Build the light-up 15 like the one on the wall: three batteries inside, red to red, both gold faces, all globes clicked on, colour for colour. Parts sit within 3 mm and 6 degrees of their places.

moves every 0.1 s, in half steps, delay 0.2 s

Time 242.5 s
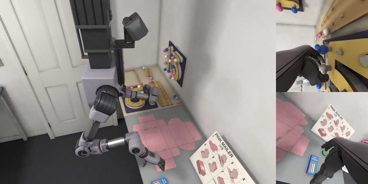C539 R519782411500599489600500505096t515488623i526605624m505606625r484606622l460602603e416747421 L510804616428565523473505404037t515479624i523427625m505427625r489459562l473462557e461755567

L524446527504486473500t500501500l500500501
L521454546505484465500l500500501
L514470557505482465500
L509484561505482465500
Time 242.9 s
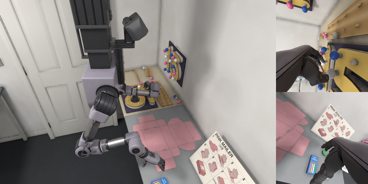C539 R519782411500599489600500505096t515488623i526605624m505606625r484606622l460602603e416747421 L515794621438576520482511402039t515480624i523426625m505426625r489460566l473462559e460752574

L507490564505482463500
L507494562505484461500
L506496558505484463500
L506496556505482463500
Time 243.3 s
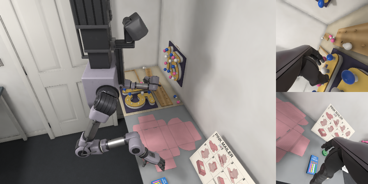C539 R519782411500599489600500505096t515488623i526605624m505606625r484606622l460602603e416747421 L518793634458590515498516401039t515481624i523426625m505426625r489460566l473462560e457746588

L506496558505482463500
L506498558505482463500
L506500556505482463500
L506502556505484463500
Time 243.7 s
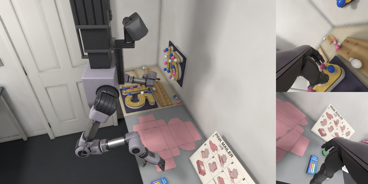C539 R519782411500599489600500505096t515488623i526605624m505606625r484606622l460602603e416747421 L520792645481597514515517403039t515481624i523426625m505426625r489460566l473462560e453738599

L506504556505484463500
L504506558505482463500
L504508558505482463500
L506512558505482463500
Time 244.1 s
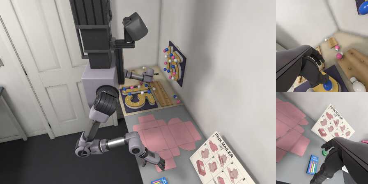C539 R519782411500599489600500505096t515488623i526605624m505606625r484606622l460602603e416747421 L522793656502599516529515405039t515481624i523426625m505426625r489460566l473462560e450732605

L508520555505482463500
L512532553507482461500
L514546544507484463500
L517552534506486469500
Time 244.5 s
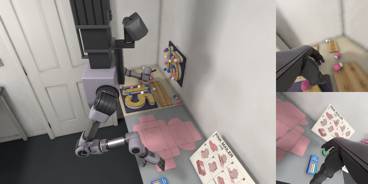C539 R519782411500599489600500505096t515488623i526605624m505606625r484606622l460602603e416747421 L525797669529593521546506411039t515481624i523426625m505426625r489460566l473462560e450729608

L517546520503490479500
L512532510503494490500
L505516503501498496500
hold
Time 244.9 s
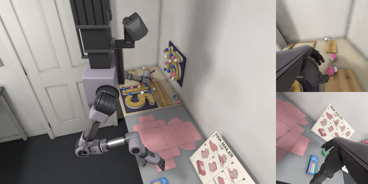C539 R519782411500599489600500505096t515488623i526605624m505606625r484606622l460602603e416747422 L529805674541587526553500415039t515481624i523426625m505426625r489460566l473462560e455734603

hold
hold
hold
L507510505
L514520510
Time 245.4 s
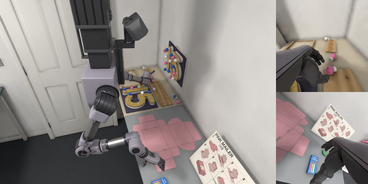C539 R519782411500599489600500505096t515488623i526605624m505606625r484606622l460602603e416747421 L529807675542587526553500415039t515481624i523426625m505426625r489460566l473462560e457736601

L520528515
L523532517t500498500i500501500m500502500
L518528514t500495500i500505500m500505500
L513518508m500505500
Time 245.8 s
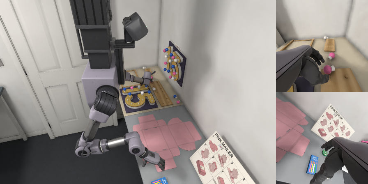C539 R519782411500599489600500505096t515488623i526605624m505606625r484606622l460602603e416747422 L532811677542587526553500415039t515481624i523426625m505426625r489460566l473462560e466739598

L505510503t500496500i500504500m500505500
Lt500496500i500504500m500505500
Li500504500m500505500
Lt500496500i500504500m500505500
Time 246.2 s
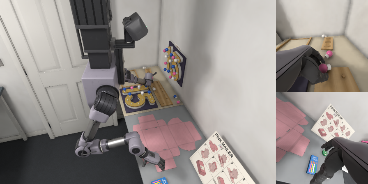C539 R519782411500599489600500505096t515488623i526605624m505606625r484606622l460602603e416747422 L534814678542587526553500415030t515476624i522431625m505431625r489460566l473462560e471739596

L500500502t500501500i500505500m500500499
Lt500495499i500501500m500503499
Lt501487497i500504499m500506498r500500498l500500498
Lt502484496i500504498m500507498r500500497
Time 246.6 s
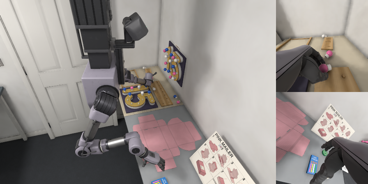C539 R519782411500599489600500505096t515488623i526605624m505606625r484606622l460602603e416747421 L534815679542587526553500415026t515475625i522434625m505434626r489460566l473462560e471740596

L500496500i500506498l500500497
L500476498499502504500t501485496i499507498m500508497r500500497
L501454496499504508500t501486497r500500497l500500498
L503432490497510519500t501485496m500509496l500500498
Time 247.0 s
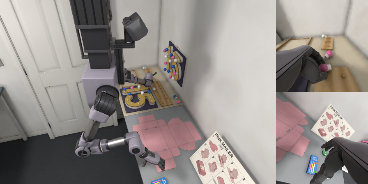C539 R519782411500599489600500505096t515488623i526605624m505606625r484606622l460602603e416747421 L534814679542587526553500415023t515473624i522434625m505435626r489460563l473462557e471739596

L503426477496514529500t502483495i499508498m500510496r500500497l500500498
L503428461495518533500t502481494i499509497m500511496l500500498
L501440449493518535500t502480494r500499497l500499498
L500454441493516535500l500499498
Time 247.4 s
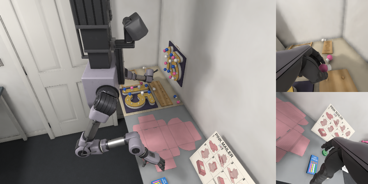C539 R519782411500599489600500505096t515488623i526605624m505606625r484606622l460602603e416747421 L534802676533592523548505412023t515473624i522435625m505435625r489460560l473462555e464735602

L501462437493516535500r500499498l500499498
L501474435495516535500
L501480435495518535500
L503486433493518535500r500498499l500499499
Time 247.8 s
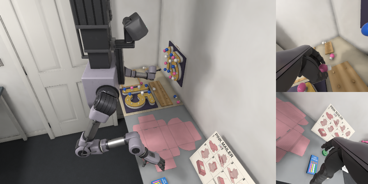C539 R519782411500599489600500505096t515488623i526605624m505606625r484606622l460602603e416747421 L533792665512598517535511407022t515473624i522435625m505435625r488459557l473461552e460733605

L503488433493516535500
L503492435495516533500
L501496433495516533500
L501500435495516535500
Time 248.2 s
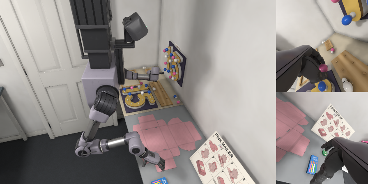C539 R519782411500599489600500505096t515488623i526605624m505606625r484606622l460602603e416747422 L533788651489599513520515403022t515473624i522435625m505435625r488457556l472460551e463738599

L503500435495516535500t502483495i499508498m500510496l500499500
L502502431493518533500t502481495
L500502431493516533500t501486497i500506499m500508497
L498504432495516535500
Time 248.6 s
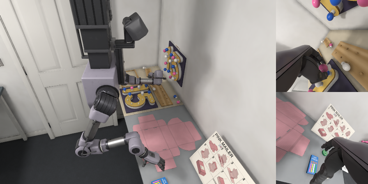C539 R519782411500599489600500505096t515488623i526605624m505606625r484606622l460602603e416747422 L532788636465593513503515401022t515473624i522435625m505435625r488457556l472460551e470746586

L500506427495516535500
L500510425495516533500t502486496
L499516423495518533500
L500532427495518535500
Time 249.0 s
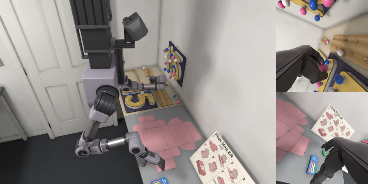C539 R519782411500599488600500505096t515488623i526605624m505606625r484606622l460602603e416747422 L531788623447584514490510401023t515473624i522435625m505435625r488457556l472459551e474750576

L499546437495516533500
L500550460495512525500
L499544482496508517500
L499530496
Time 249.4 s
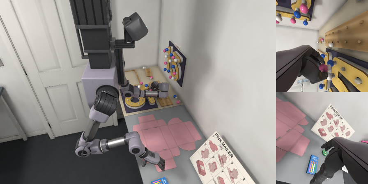C539 R519782411500599488600500505096t515488623i526605624m505606625r484606622l460602603e416747422 L530794607429568520475502403023t515473624i522435625m505435625r488457556l472459551e479754559

L500516500
hold
hold
hold
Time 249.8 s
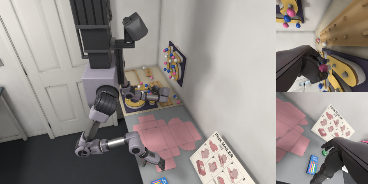C539 R519782411500599489600500505096t515488623i526605624m505606625r484606622l460602603e416747422 L530800606426564521473500404023t515473624i522435625m505435625r488457556l472459551e480754558

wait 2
L500502500
L498504502501500496500
L498506502501500494500
L498508502
L502506500
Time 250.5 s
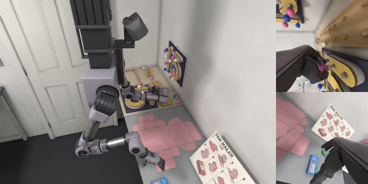C539 R519782411500599489600500505096t515488623i526605624m505606625r484606622l460602603e416747421 L530800606427565521473500404023t515473624i522435625m505435625r488457556l472459551e480754558

L502506500
L500508500
L500510500
L500510500
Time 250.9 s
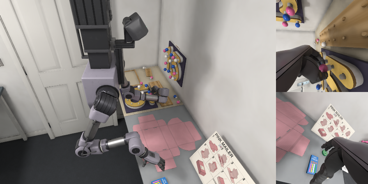C539 R519782411500599489600500505096t515488623i526605624m505606625r484606622l460602603e416747421 L530802606428566521473501404023t515473624i522435625m505435625r488457556l472459551e479754558

L500510500
L500508500
hold
hold
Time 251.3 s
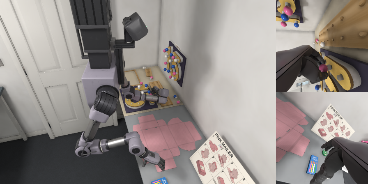C539 R519782411500599489600500505096t515488623i526605624m505606625r484606622l460602603e416747421 L530804606428566521473501404023t515473624i522435625m505435625r488457556l472459551e480754557

L500500500
hold
Lt500493498i500503499m500504499
Lt499500500i500501500m500501500
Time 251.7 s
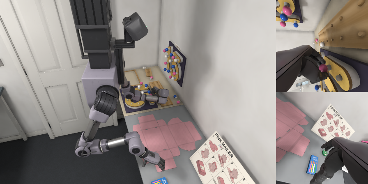C539 R519782411500599489600500505096t515488623i526605624m505606625r484606622l460602603e416747421 L530804606428566521473501404023t515473624i522435625m505435625r488457556l472459551e480754557

Lt500501500i500499500m500499500
Li500499500
Lt501500500i500499500m500499500
Lt500501500i500498500m500499500
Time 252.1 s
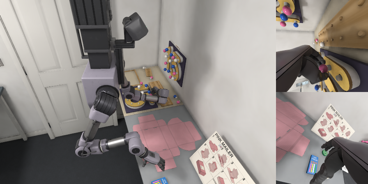C539 R519782411500599489600500505096t515488623i526605624m505606625r484606622l460602603e416747421 L530804606428566521473501404026t515475624i522434625m505434626r488457556l472459551e480754557

Lt500505500i500495500m500494500
Lr500502505l500502504
Lt500503500i500496500r500501505l500501504
Lr500501505l500501504
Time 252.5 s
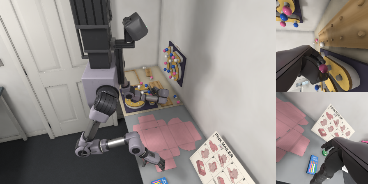C539 R519782411500599489600500505096t515488623i526605624m505606625r484606622l460602603e416747421 L530804606428566521473501404032t515478624i523430625m505430626r488457556l472459551e480754557

L508494501498500498500t500501500i500498500m500498500r500501505l500501504
L521484505495500493500i500498500r500501505l500501504
L536476511492502483500t500501500r500501504l500501503
L543480516486504474500l500501502
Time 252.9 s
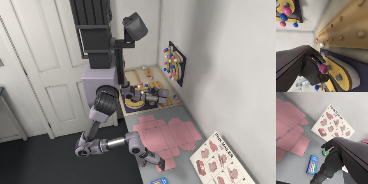C539 R519782411500599489600500505096t515488623i526605624m505606625r484606622l460602603e416747421 L531804606429567520473500404038t515480624i523427625m505427626r489459563l473461557e481754558

L543486518481506468500
L541492520481506464500
L539496521481506464500
L537498519481506464500
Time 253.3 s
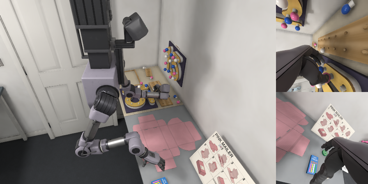C539 R519782411500599489600500505096t515488623i526605624m505606625r484606622l460602603e416747421 L540800609443581514469495405039t515480624i523426626m505426626r489460566l473462559e479753564

L535500517481506464500
L535502519481506462500
L533502520481506464500
L533502520481506464500
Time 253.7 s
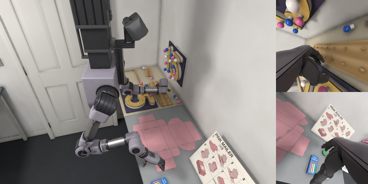C539 R519782411500599489600500505096t515488623i526605624m505606625r484606622l460602603e416747421 L548801612463593505464491407039t515480624i523426626m505426626r489460566l473463559e476752570

L533504518481506464500
L533506518481506462500
L531508518481506464500
L531508520481506464500
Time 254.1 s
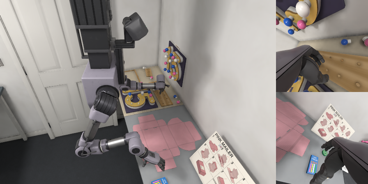C539 R519782411500599489600500505096t515488623i526605624m505606625r484606622l460602603e416747421 L557802616490599491457488411039t515480624i523426626m505426626r489460566l473463559e469748582

L533510520481506462500
L533512520481506462500
L533514518481506464500
L535514517481508464500
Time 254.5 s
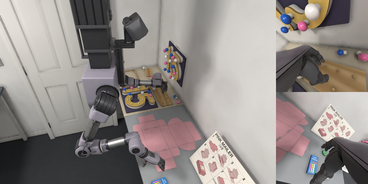C539 R519782411500599489600500505096t515488623i526605624m505606625r484606622l460602603e416747421 L563803618511597479450487414039t515480624i523426626m505426626r489460566l473463559e465745588

L537516517481508464500
L537518519481506464500
L539522517481504464500
L540526513481504466500
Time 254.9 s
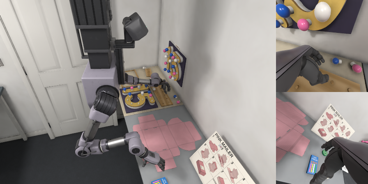C539 R519782411500599489600500505096t515488623i526605624m505606625r484606622l460602603e416747421 L573806621535585462442488420039t515480624i523426626m505426626r489460566l473463559e467743592

L535526507486504474500
L529522502492502483500
L518516499
hold
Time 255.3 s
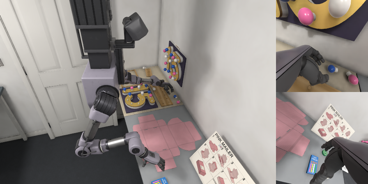C539 R519782411500599489600500505096t515488623i526605624m505606625r484606622l460602603e416747422 L580810623550572452437492423039t515480624i523426626m505426626r489460566l473463559e474742592

L500504500500500500500
hold
hold
hold
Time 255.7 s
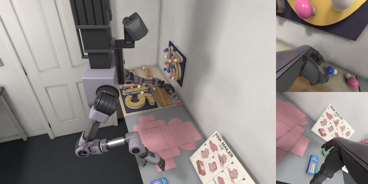C539 R519782411500599489600500505096t515488623i526605624m505606625r484606622l460602603e416747421 L582812623552569451437492423039t515480624i523426626m505426626r489460566l473463559e478741591

L509504493
L518512485
L527520478
L529524478t500498500i500502500m500503500
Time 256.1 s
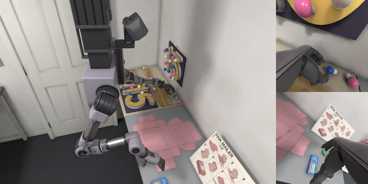C539 R519782411500599489600500505096t515488623i526605624m505606625r484606622l460602603e416747422 L584813622552569451437492423039t515480624i523426626m505426626r489460566l473463559e480742590

L526522482t500495500i499505500m500506500
L516514488t500495500i499505500
L509508493t500495500i499506500m500506499
Lt500496500i499506500m500506499
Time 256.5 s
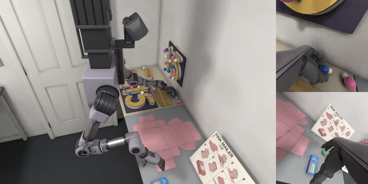C539 R519782411500599489600500505096t515488623i526605624m505606625r484606622l460602603e416747422 L589817618552569450437492423031t515477624i523430626m505431626r489460566l473463559e488741586

Lt500496500i499506500m500506500
Lt500501500i499506500m500500499
Lt500496499i500502499m500501499
Lt501487497i500505498m500505498r500500498l500500498
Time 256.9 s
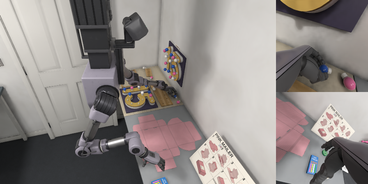C539 R519782411500599489600500505096t515488623i526605624m505606625r484606622l460602603e416747421 L590817618552570451437492423025t515475625i522435626m505435626r489460566l473463559e489741585

Lt502479494i499507497m500508497r500500497
Lt501485496i499506498m500507498l500500497
L498498500t501485496i499507498r500500497
L496480501500502502500i499508498m500508497r500500497l500500498
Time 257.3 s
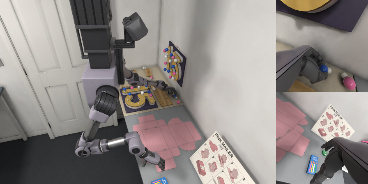C539 R519782411500599489600500505096t515488623i526605624m505606625r484606622l460602603e416747421 L589817617552570451437492423022t515473624i522436625m505435625r489460563l473462557e489741585

L492462497505506505500t501485496l500500498
L474454488512512512500t501484496r500500497l500500498
L456458478519518520500t501482495i499509498m500509497l500500498
L443472472523520523500t502480494i499510497m500510496r500499497l500499498
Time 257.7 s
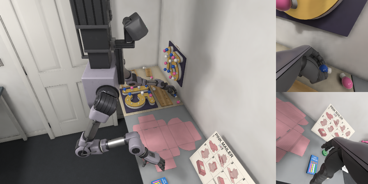C539 R519782411500599489600500505096t515488623i526605624m505606625r484606622l460602603e416747421 L587811617547574451434492425022t515473624i522436625m505435625r489460560l473462555e481743587

L439484470525522523500l500499498
L437492468525522523500r500499498l500499498
L433492467526522525500r500499499
L428488462526520525500
